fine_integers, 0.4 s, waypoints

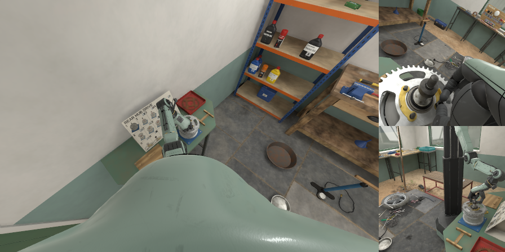R 617 -5 143, 11 -9 -99, -60 -80 1, 0, tips 22 41 129, 25 68 131, 8 52 82, -13 48 73. Base. Head -3 58. Camera 98 -4 992, 53 -3 -85, -5 -100 0
61709,-509,14325,29262,-9688,2126,0,2156,4130,12897,2467,6829,13108,827,5176,8164,-1333,4844,7259,0,0,0,-548,10132

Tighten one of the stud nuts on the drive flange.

61814,-382,14305,27429,-13677,1914,0,2293,5045,12487,2562,5991,12674,827,5290,7675,-1335,5020,6815,2,0,-1,-544,10130
